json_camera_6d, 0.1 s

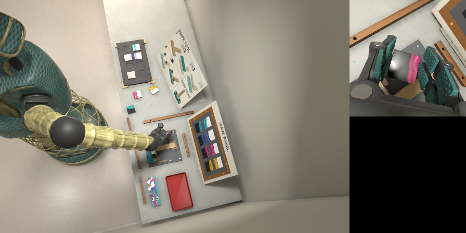R -60 91 1546, 27 -18 94, 81 57 -13, 49. Base. Camera 1601, 7 -33 -94
{"arm": {"position": [-0.060, 0.091, 1.546], "rotation": [0.513, -0.803, -0.305, 0.813, 0.568, -0.127], "gripper": 0.049}, "base": [0.000, 0.000, 0.000]}

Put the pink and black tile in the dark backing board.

{"arm": {"position": [-0.084, 0.045, 1.559], "rotation": [0.459, -0.838, -0.296, 0.860, 0.503, -0.091], "gripper": 0.040}, "base": [0.000, 0.000, 0.000]}
